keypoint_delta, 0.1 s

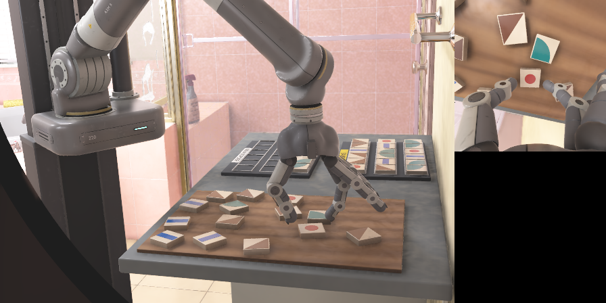R 135 417 1071, 2 100 0, 100 -2 -1, 52, tips 0 -39 176, 30 124 157, 0 37 178, -30 125 157. Base. Camera 472, -1 26 96, 100 6 0

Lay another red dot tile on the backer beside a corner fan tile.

R500507500t500500500i500500500m500500500r500501500 B500500500
